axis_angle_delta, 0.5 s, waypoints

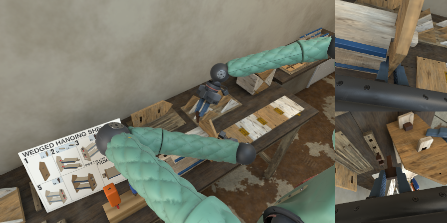R 690 -123 216, -10 58 -81, -99 1 13, 24. L 552 -102 127, 79 0 -62, 0 -100 -1, 12. Base. Camera 97 416 1045, 59 -36 -72, -54 -84 -3

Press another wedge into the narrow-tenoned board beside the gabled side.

right position: -8.1 -0.4 2.1; rotation: 0.31 0.95 0.03 4.8; gripper: 0.0
left position: 0.0 0.0 0.1; rotation: 1.00 -0.07 0.02 0.8; gripper: 0.0
base: 0.0 0.0 0.0
